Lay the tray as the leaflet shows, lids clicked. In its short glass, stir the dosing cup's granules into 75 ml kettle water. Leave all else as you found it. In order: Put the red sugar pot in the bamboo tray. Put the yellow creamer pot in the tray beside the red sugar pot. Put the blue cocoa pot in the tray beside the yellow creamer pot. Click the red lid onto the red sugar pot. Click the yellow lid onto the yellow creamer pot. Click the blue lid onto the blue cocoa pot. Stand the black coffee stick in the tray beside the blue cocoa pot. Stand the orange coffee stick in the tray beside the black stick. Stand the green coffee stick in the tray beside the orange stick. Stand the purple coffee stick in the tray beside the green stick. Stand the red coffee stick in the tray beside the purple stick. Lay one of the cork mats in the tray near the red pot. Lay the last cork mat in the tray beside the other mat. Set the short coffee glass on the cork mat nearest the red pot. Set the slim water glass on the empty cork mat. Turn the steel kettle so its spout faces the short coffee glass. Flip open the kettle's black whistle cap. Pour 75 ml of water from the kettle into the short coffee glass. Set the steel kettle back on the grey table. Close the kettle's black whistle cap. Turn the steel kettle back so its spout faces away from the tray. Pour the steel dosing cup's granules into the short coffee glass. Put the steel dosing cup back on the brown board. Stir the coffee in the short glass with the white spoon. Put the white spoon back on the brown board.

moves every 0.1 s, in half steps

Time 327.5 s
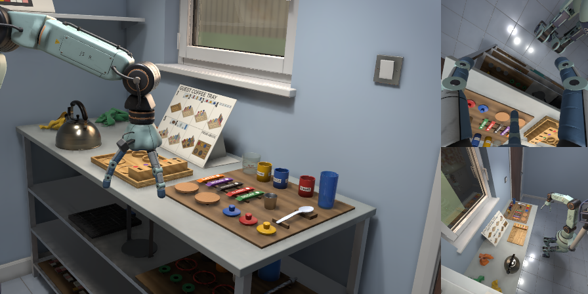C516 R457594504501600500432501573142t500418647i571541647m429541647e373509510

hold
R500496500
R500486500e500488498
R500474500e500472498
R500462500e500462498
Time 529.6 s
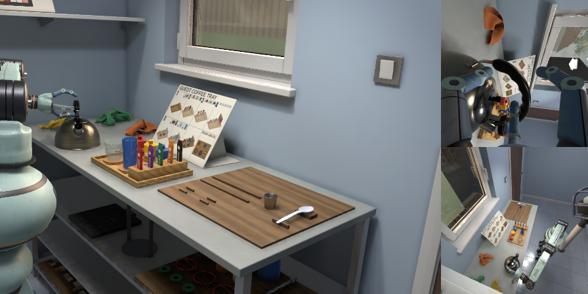C516 R344596732592512538528413459084t500450646i543525646m457525646e319552637

R529504513
R523502510
R517502506
R510502503
R504500502
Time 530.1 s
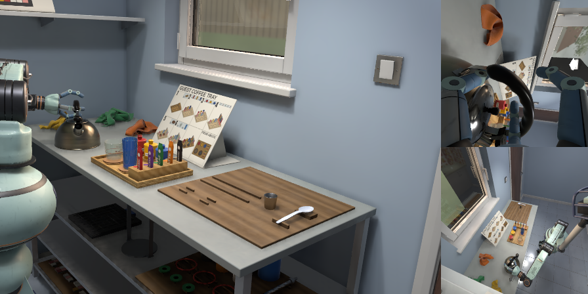C516 R350597735592512538528413459084t500450646i543525646m457525646e322552638

hold
hold
Rt500494500i505503500m495503500
Rt500485500i513508500m487508500
Ri512507500
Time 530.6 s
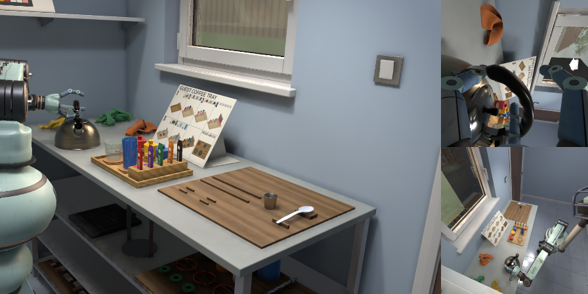C516 R350597735592512538528413459103t500441647i551530647m449530647e322552638

R500498498500502500500
Rt500495500
R498498500t500496500m498502500
R498496500t500495500
R498498500502502500500m498503500
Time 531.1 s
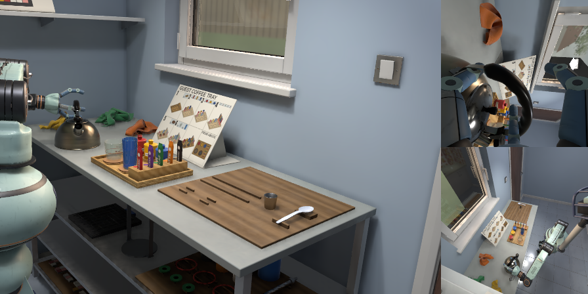C516 R350596734592512537528413459111t500437647i556532647m445529647e322552638

Rt500494499m498505499
R498498500500500500500
Rm497506499
Rt500494498m497507499
R500500500i491495500
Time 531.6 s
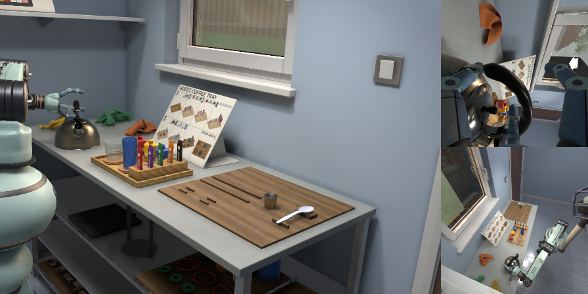C516 R350596734592512537528414458111t500437647i556532647m445529647e322552638

Ri482490501
Ri490494503
Ri487492501
Ri487492500
Ri485491499
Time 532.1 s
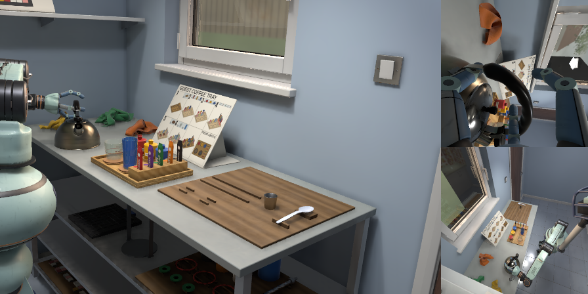C516 R350596734592512537528414458097t500436646i537521648m445529647e322552638

Ri487493499
Ri488493499
Ri488493498
hold
hold
